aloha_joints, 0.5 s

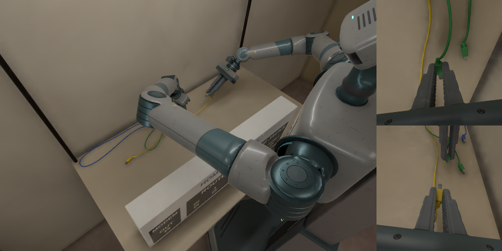R joints 43 65 -65 100 -70 40 -59, 588 -287 116, 28 70 -66, 93 -37 0, 12. L joints 85 -1 -119 64 -69 43 145, 661 -142 68, 0 -35 -94, 100 -1 1, 12. Torso joints 826. Base. Camera 125 532 997, 37 -50 -78, -80 -59 0
[1.476, -0.013, -2.077, 1.111, -1.203, 0.758, 2.531, 0.09, 0.758, 1.136, -1.132, 1.739, -1.214, 0.701, -1.037, 0.09, 0.826, 0.000, 0.000, 0.000]

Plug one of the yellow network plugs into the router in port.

[1.515, 0.052, -2.173, 1.462, -1.341, 0.638, 2.593, 0.00, 0.757, 1.135, -1.131, 1.737, -1.214, 0.701, -1.038, 0.00, 0.826, 0.000, 0.000, 0.000]
